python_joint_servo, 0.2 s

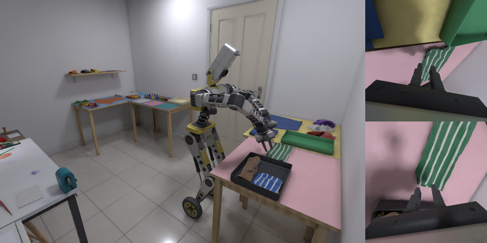R joints 98 10 -127 91 -110 44 -31, 501 -8 827, 38 13 -92, 74 55 39, 27. L joints 48 69 -77 111 57 -30 133, 464 235 817, 53 -40 -75, 82 1 58, 20. Torso joints 400. Base. Camera 746 -1213 1429, -60 72 -34, 77 64 -2
right.servo_j([1.714, 0.176, -2.222, 1.596, -1.917, 0.774, -0.536])
right.gripper.move(0.027)
left.servo_j([0.842, 1.203, -1.343, 1.932, 0.998, -0.523, 2.321])
left.gripper.move(0.020)
torso.move(0.400)
base.move(0.000, 0.000, 0.000)

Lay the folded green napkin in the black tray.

right.servo_j([1.711, 0.171, -2.215, 1.523, -1.755, 0.752, -0.836])
right.gripper.move(0.030)
base.move(0.000, 0.000, -0.001)
